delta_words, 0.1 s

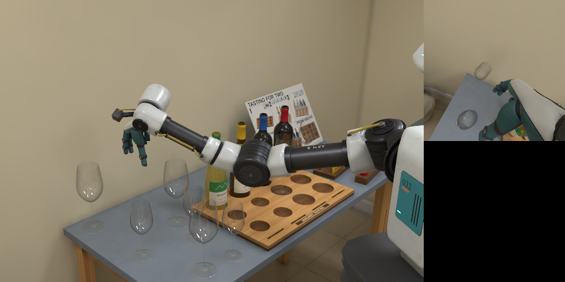R -220 634 1389, 0 100 0, -56 0 83, 88, tips 16 -5 125, 24 98 126, 7 98 125, -10 40 66, -22 39 59. Base. Camera 989, 0 39 92, 100 0 0

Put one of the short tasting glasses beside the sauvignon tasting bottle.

R right 4 down 29 away 1 close 5t499503500i500497500m500497500r500500500l500500501
